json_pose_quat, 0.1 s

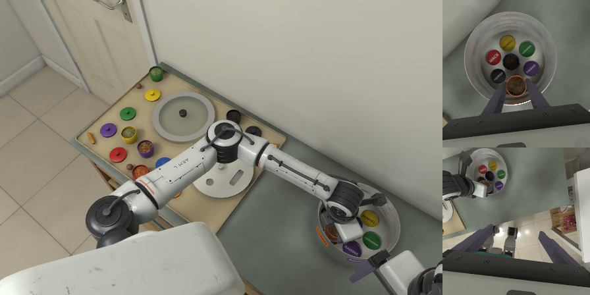R 416 -145 1155, 0 0 -100, 0 -100 0, 128. L 559 55 872, 19 -3 -98, -18 -98 0, 52. Base. Camera 155 -80 1808, 22 48 -85, 89 -46 -3
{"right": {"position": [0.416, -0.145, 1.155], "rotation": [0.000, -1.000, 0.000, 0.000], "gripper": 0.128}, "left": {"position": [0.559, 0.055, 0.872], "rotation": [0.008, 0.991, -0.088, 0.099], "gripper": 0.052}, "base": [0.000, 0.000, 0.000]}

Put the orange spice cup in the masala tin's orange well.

{"right": {"position": [0.416, -0.144, 1.155]}, "left": {"position": [0.559, 0.055, 0.851], "rotation": [0.008, 0.991, -0.088, 0.100], "gripper": 0.042}}
